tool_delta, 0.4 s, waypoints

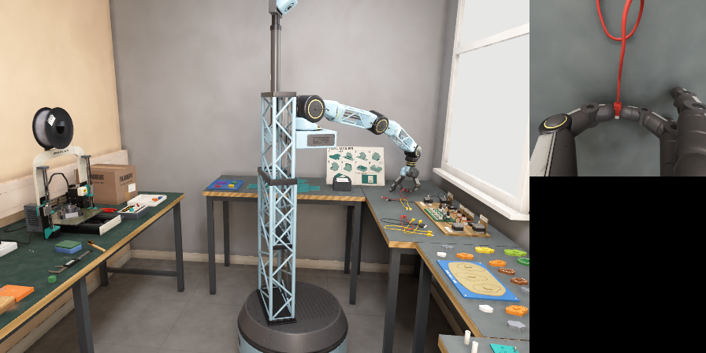R 959 619 2365, -4 100 3, -84 -5 54, 6, tips 0 -16 157, 30 97 176, 0 13 159, -30 95 176. Base. Camera 635, 0 21 98, 100 0 0

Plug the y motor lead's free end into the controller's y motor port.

R502499510500500500502t500499500i500500500m500501500r500501500 B500500500
